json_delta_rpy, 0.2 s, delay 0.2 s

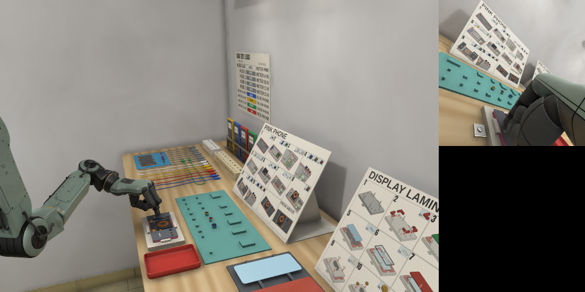R 359 374 40, 46 -10 -88, 86 -18 47, 0, tips 27 53 97, 24 57 149, 8 52 90, -13 49 80. Camera 619 -724 603, -3 96 -29, 100 1 -5

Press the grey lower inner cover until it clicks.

{"arm": {"position": {"x": -0.1, "y": -0.3, "z": -7.3}}}
